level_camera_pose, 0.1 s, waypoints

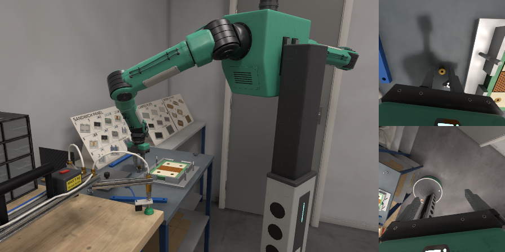R 517 89 1613, 0 100 -1, 93 0 36, 110. L -253 529 1294, 0 100 -1, 89 -1 -46, 33. Base. Camera 550, 1 24 97, 100 -2 0
R629522653500600499593500536110 L437632573500600499589499454033 B500500500

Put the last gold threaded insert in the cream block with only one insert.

L437632574500600500589499455000 B500500501
